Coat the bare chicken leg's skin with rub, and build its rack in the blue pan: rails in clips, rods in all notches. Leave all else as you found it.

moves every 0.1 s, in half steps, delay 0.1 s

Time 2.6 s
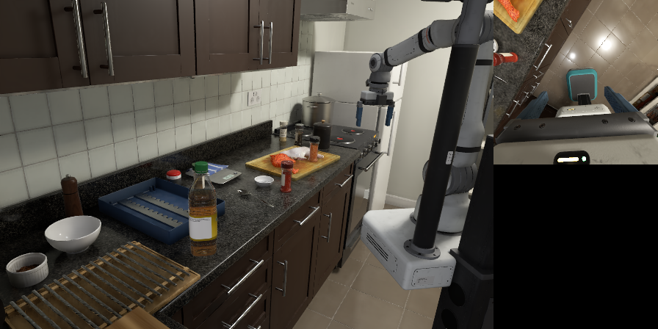C519 R623574579500600500599500514110e651489494

hold
B497500504
B489500516
B479499533
B470499552
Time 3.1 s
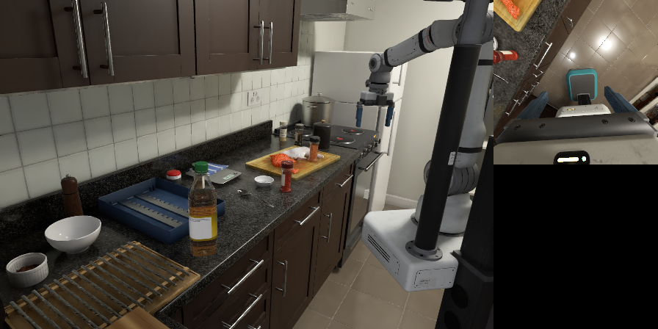C519 R622574576500600499599500516110e651489492

R499498496 B462499568
R496500499 B456498584
B453498595
B453498601
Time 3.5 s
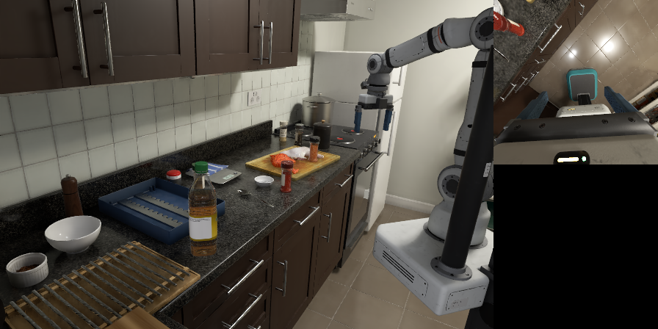C519 R613574550500600500595500531110e654489471

B455497606
R496502501 B459495604
B465494591
B475495575
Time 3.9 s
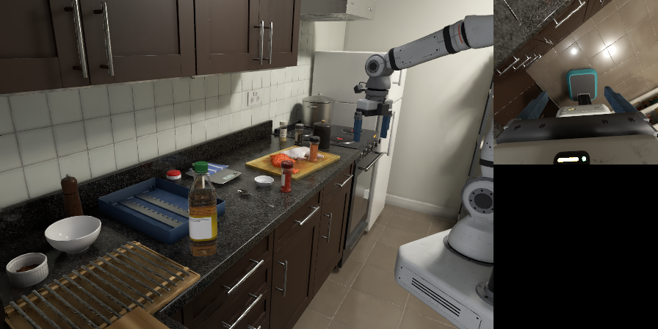C519 R603574524500600500588500547110e657489456

B484493549
R502502506 B493490520
B503489513
R497502505 B511489522
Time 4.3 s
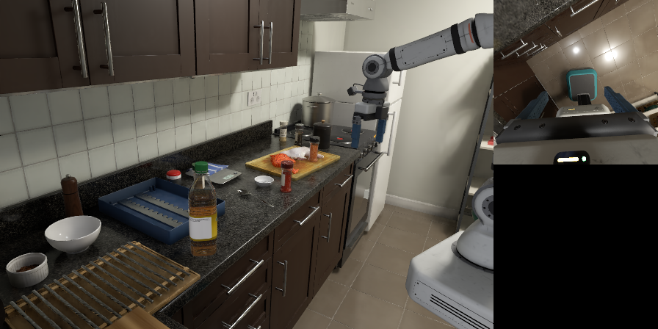C519 R596574512500600500582500557110e657489448

B520490537
B529491555
B537493575
R496502499 B544495591
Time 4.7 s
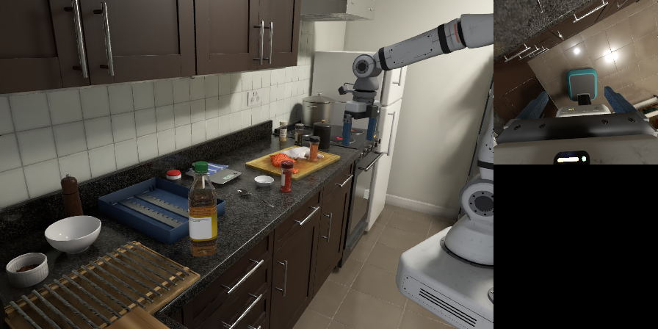C519 R587574517500600500581500559110e653489454

R497500499 B549497604
B553499613
R497500499500498500500 B555501619
B554502618
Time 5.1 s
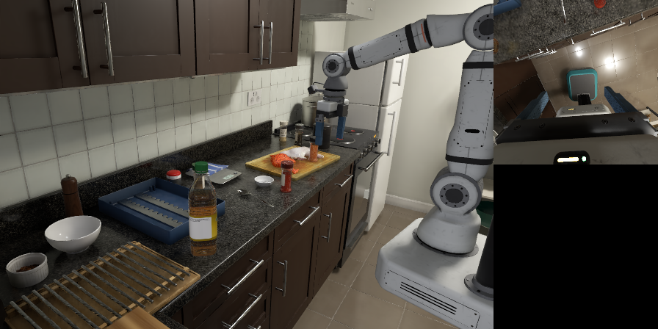C519 R563574518500600500570500571110e639489466

B552503616
R504498499 B549507602
B544508589
B534506576
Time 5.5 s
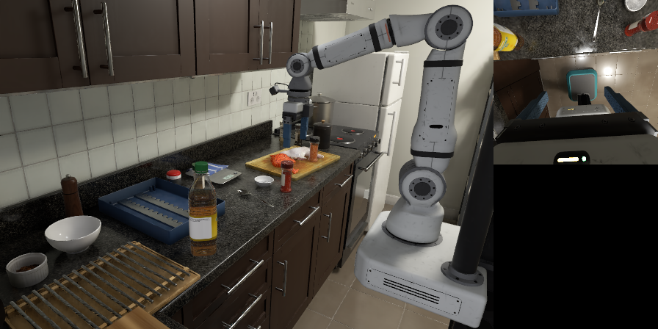C519 R535574511501600500552500585110e620489477

B527510555
R502498499500502500500 B518513525
B508513506
R508498506 B505513495
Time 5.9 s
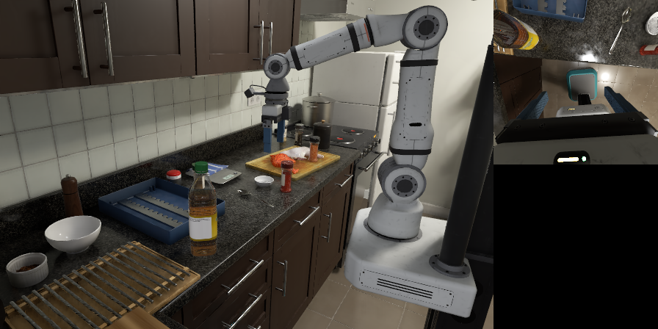C519 R521574503501600500540499592110e608489482

B511514489
B521513481
B532512467
B540510454
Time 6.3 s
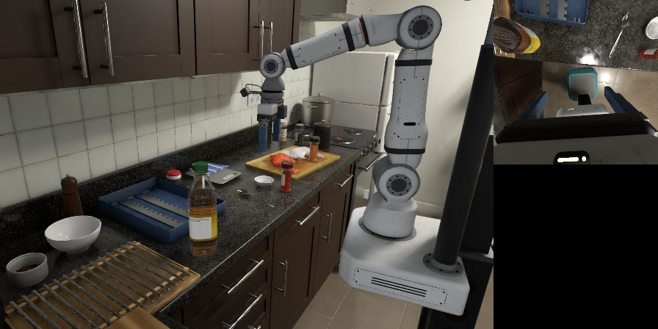C519 R516574504500600500539500592110e604489484

B544509442
R498500501 B547507435
B547506430
B544505430
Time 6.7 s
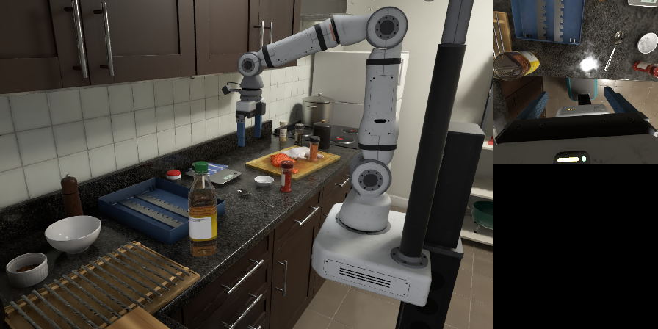C519 R499574520501600500545500589110e584489494

R502500499 B537504433
B529502441
B519501452
hold
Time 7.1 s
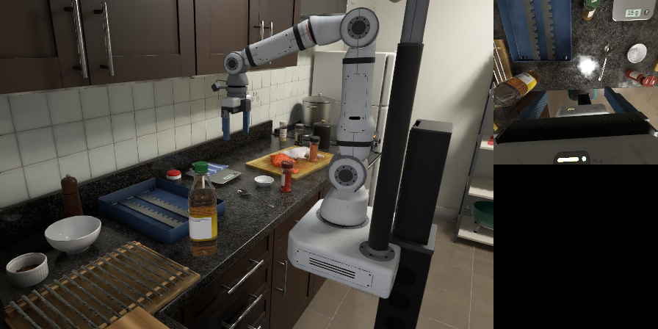C519 R492574534501600500553500585110e575489499

hold
hold
R499500498
hold
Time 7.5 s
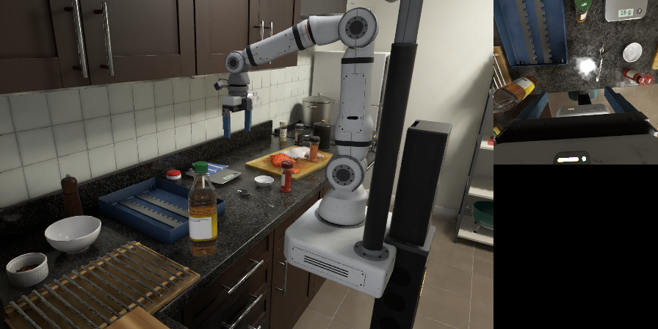C519 R493574537500600500556500583110e574489501

hold
hold
hold
hold
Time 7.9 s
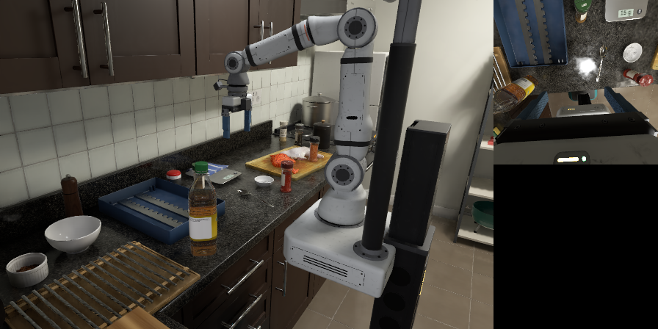C519 R492574537501600500556500583110e574489501

R519508534502498499460 B500500500
R541514569504496501460
R557520597504496501460
R563522610506496500460
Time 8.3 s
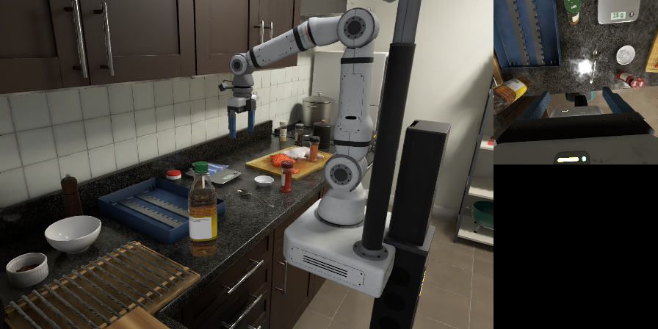C519 R498576547500600501555499584098e574489501

R567526615507496502460
R567524617507494502460
R570524618507494502464
R570524618508494504500
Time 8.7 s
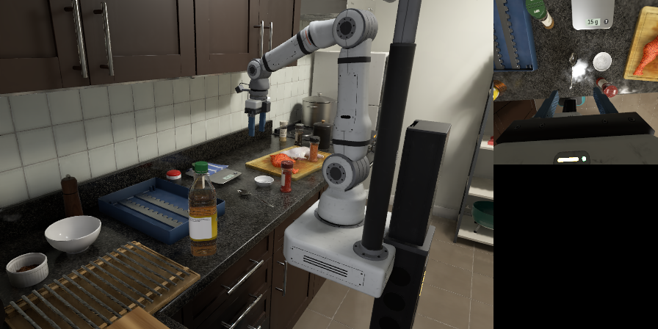C519 R512581571499600505551497586062e572489503

R570524618508496504500
R572522618510496505500
R572524618511496507500
R573522615509498510500
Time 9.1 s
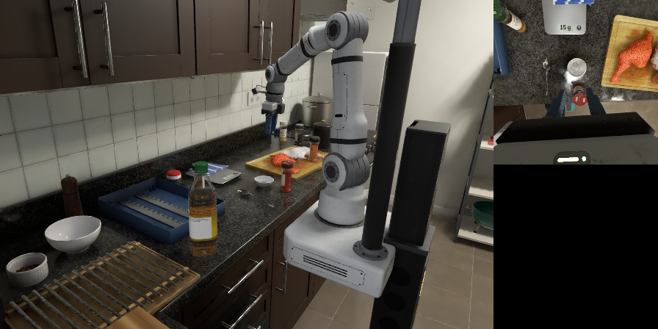C519 R527586595494599510549494587040e569490512

R575522615510498511500
R577522614513498513500
R576520612513500515500
R578518611514500517500
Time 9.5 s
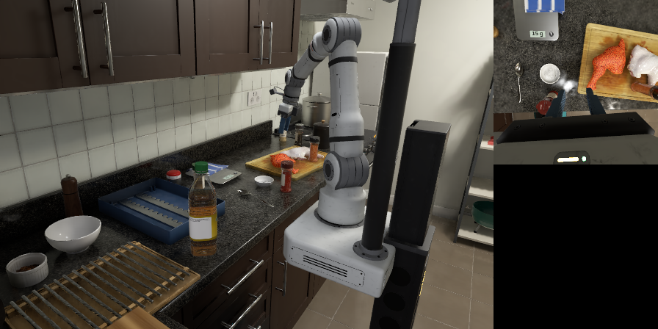C519 R545592622483597517548493587040e570494530

R580518613516500516500
R582518610518500515500
R584518610520502517500
R587518606522502516500
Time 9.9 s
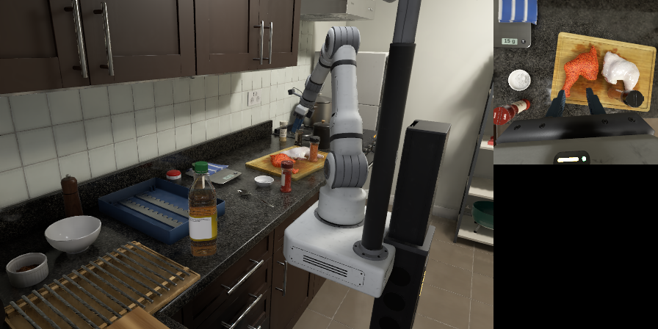C519 R562596645472592528550489586040e577500545

R589516606524502517500
R586514603524502517500
R574512585521502514500
R557508566518502509500
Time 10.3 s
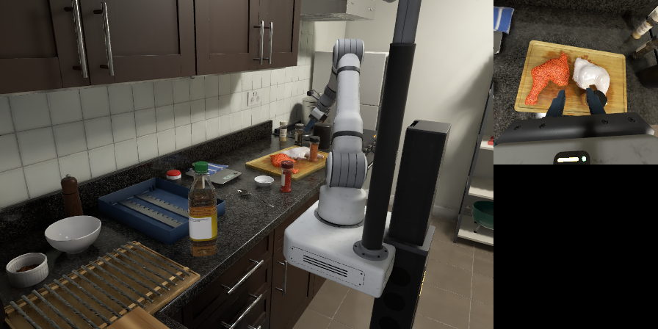C519 R578599664463583541552483584040e585507556

R531502536512500505500
R508500512505500503500
hold
hold
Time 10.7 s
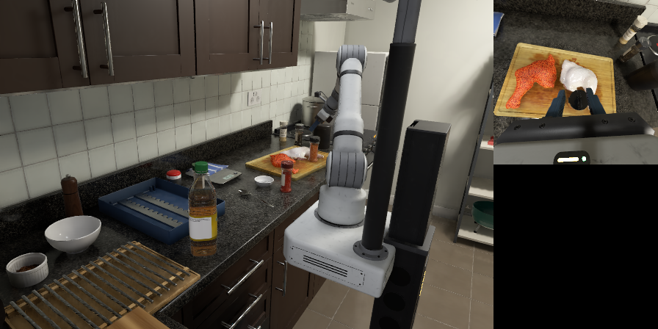C519 R584599670460579546553479582040e589512562

hold
R499502496500502500500
R498508492
R501526497500502500500
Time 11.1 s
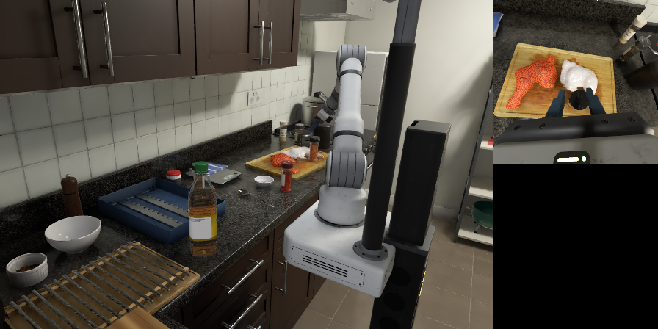C519 R583600669460579546554479582040e589511561

R506542506
R507546510
R505538509
R501530504
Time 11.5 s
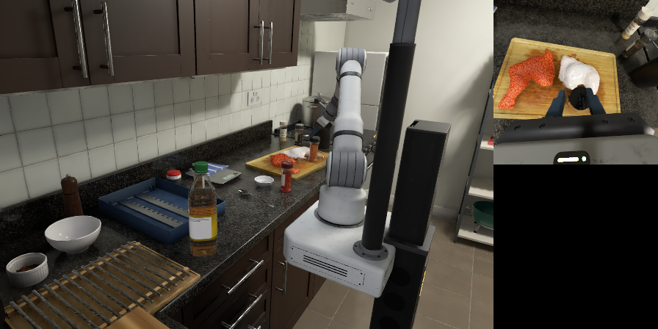C519 R584608671460579546554479581040e590514564

R501522502
R500512500
hold
hold
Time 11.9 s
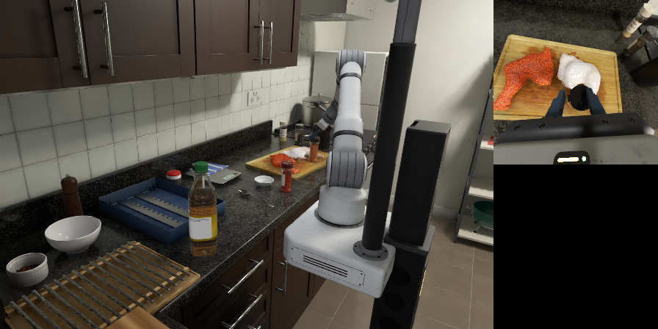C519 R585611671461579547554478581040e591516566

R500508500498500501493
hold
hold
hold
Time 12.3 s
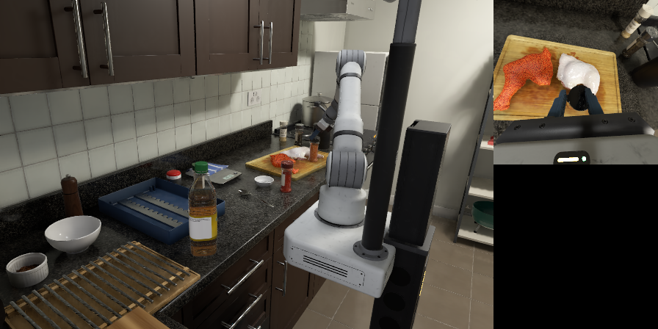C519 R585611671460578548554478581035e591516566

R499508498496500501500
R500506500487500506500
R500504500477500514500
R501502502470500518500
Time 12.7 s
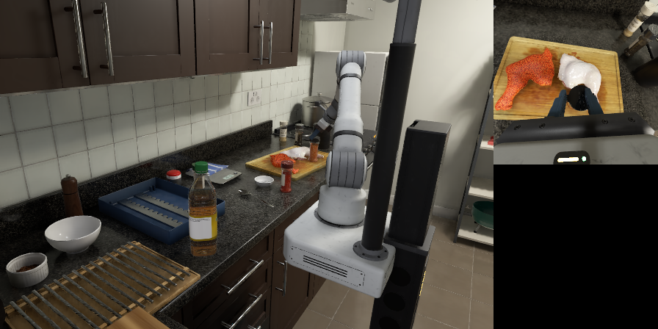C519 R585610671458579544555484582035e591516567

R501502502468500519496
R501502502467500521500
R503500501465500522500
R504500505465498522500
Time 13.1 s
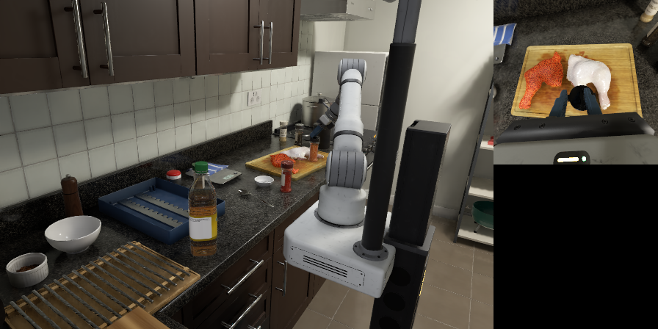C519 R585609672446580527556510583031e594523573

R504500505467498521496
R504500505467500521500
R504500505467500521497
R504500505468500519500
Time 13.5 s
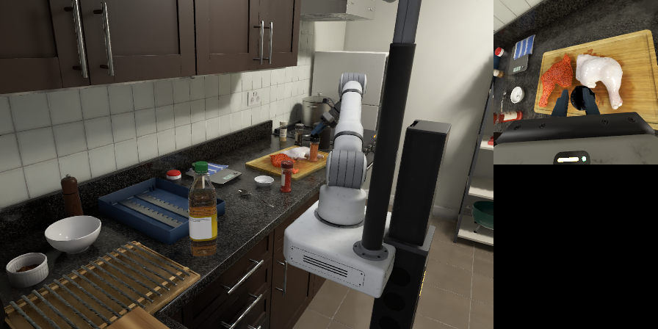C519 R586608673434575508552537577024e599536581

R504502505470500518497
R504502505476500516500
R503504503481500512500
R503506501
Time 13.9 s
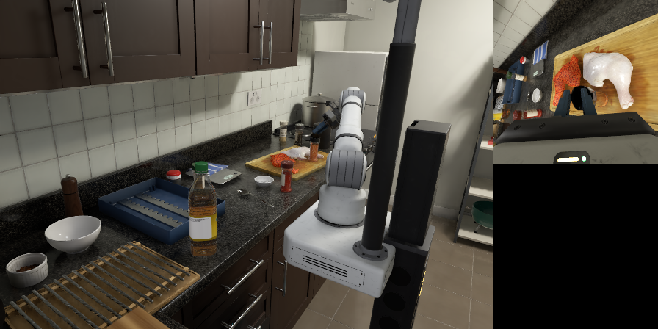C519 R587607674425566495546557568020e603553589

R501508502
R501508502497500499497
hold
R500500500498500501510
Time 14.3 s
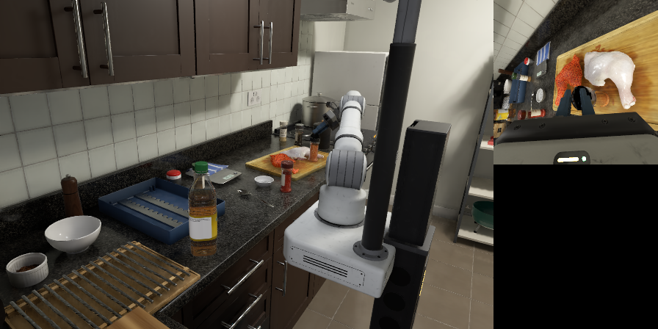C519 R587607675424565493545560567016e604558591

R500488500
R500476500506500494515
R497466499518500486500
R496458495527500481506
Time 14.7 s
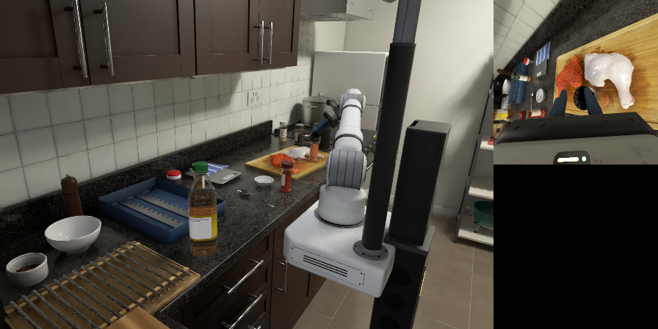C519 R587604675426567495546556569033e604556590

R499462496531500479500
R500474500524500484500
R500488500512500492500
R500496500503500497500
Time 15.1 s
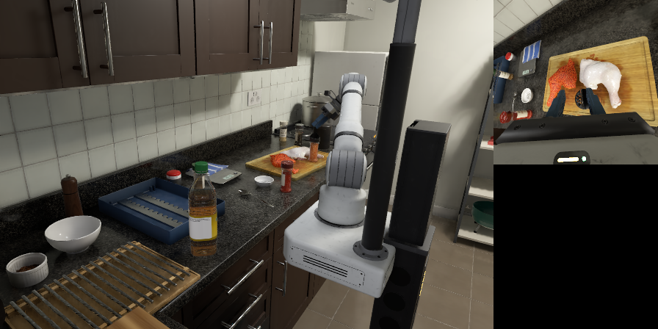C519 R587597674435575509552536578040e599536581

hold
hold
hold
hold
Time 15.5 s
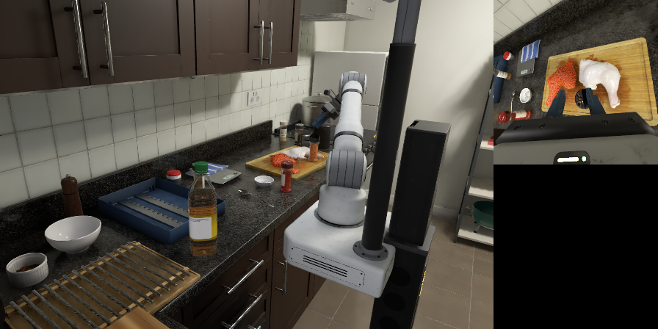C519 R587597674435576509552536578040e599536581

hold
hold
hold
R504504499503498501532
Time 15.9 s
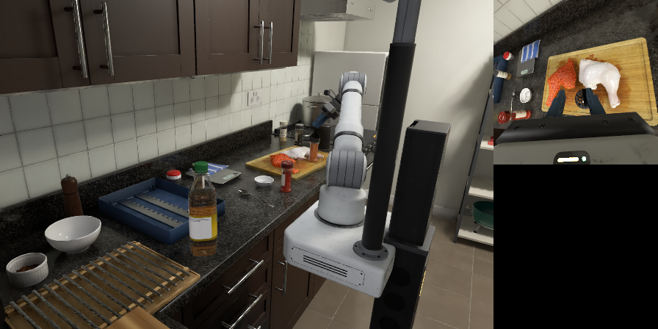C519 R587597674435576509552536578040e599536581

R520524491517492507500
R537548484533486512500
R544570481548486518500
R539580483555488522500
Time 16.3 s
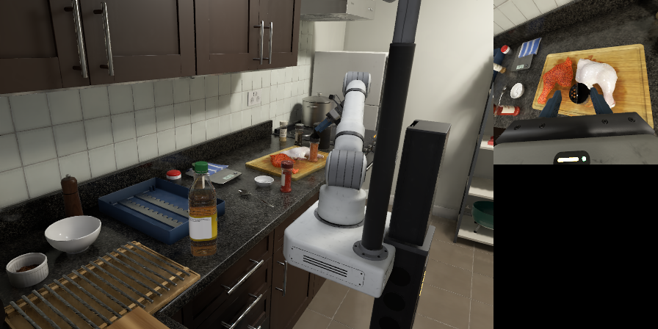C519 R592604672430569516544525586060e603535580

R529574486551490521500
R522556491539494517500
R511532494521498508500
hold
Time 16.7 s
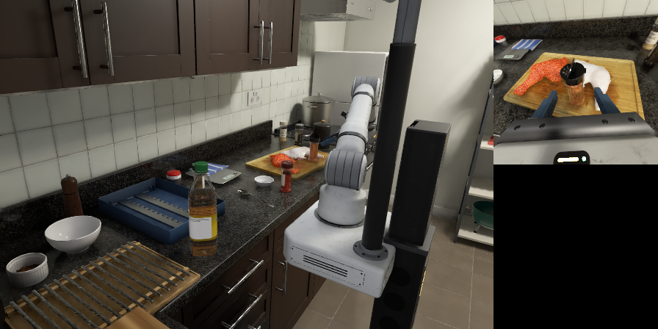C519 R598619669420550532537501593072e612539579

R500500500
hold
hold
hold
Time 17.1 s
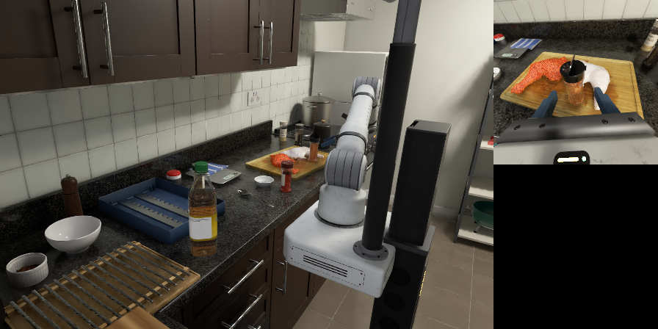C519 R598619669420550532537500593072e612540579

R473514509500498500494
R449530518
R438536522500500500492
R445530520500502500496
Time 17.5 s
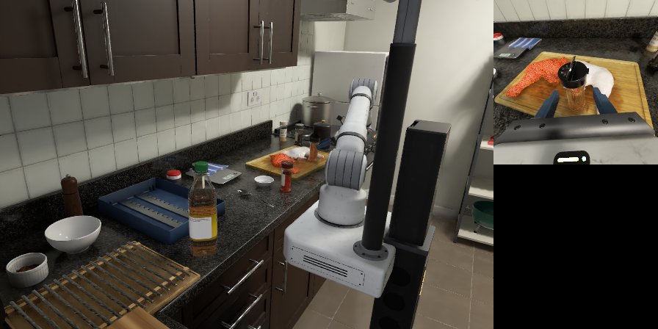C519 R591623672419550531536500593063e610541581

R460522513
R473516509
R487506504
hold
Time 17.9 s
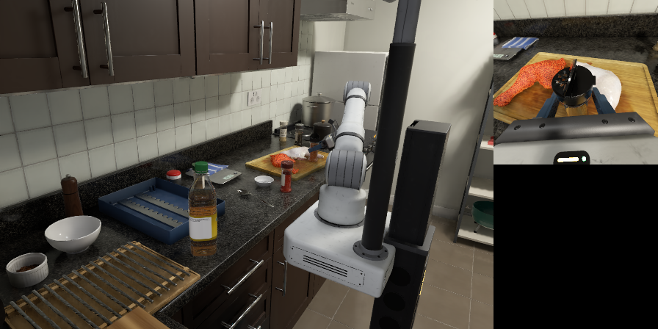C519 R583628674420550532537500593061e605544584

hold
R502500499500500500492
R500500500
hold
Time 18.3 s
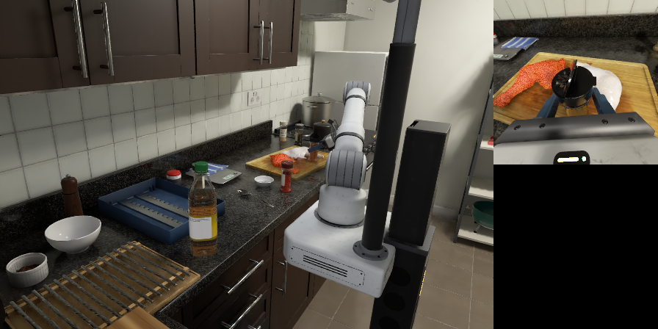C519 R583628674420550532537500593061e605544584

hold
R500500500500500500492
hold
R500500500500500500492
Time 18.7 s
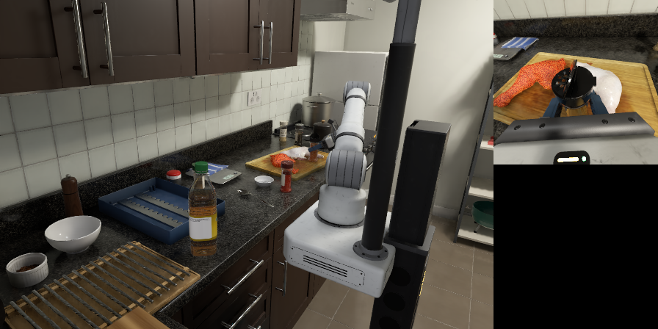C519 R583628674420550532537500593046e605544584

hold
R500500500500500500492
hold
R500500500502500499492
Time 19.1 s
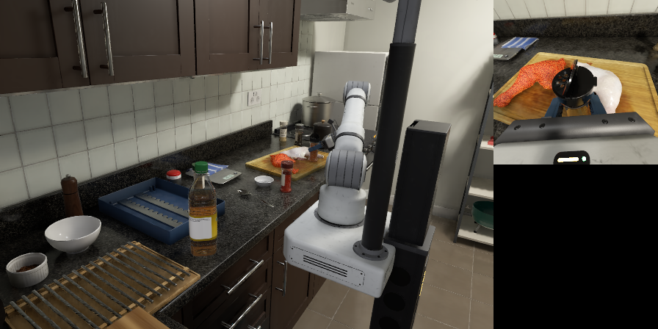C519 R583628674420550532537500593042e605544584

hold
R500500500500500500500
hold
hold
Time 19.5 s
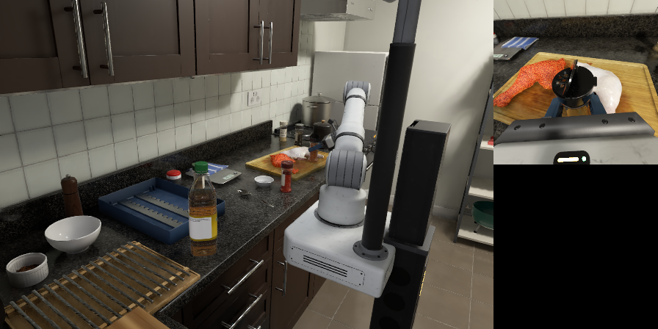C519 R583628674420550532537500593042e605544584

R500462500
R500422500499502503500
R498390501486510509500
R492384501471520520500
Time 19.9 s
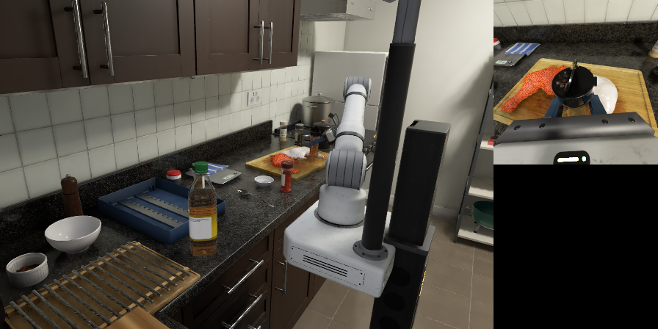C519 R583617675420550533539502592042e604539582

R485402507454530532500
R478430509438540541500
R473452515431544545500
R469464516429542548500
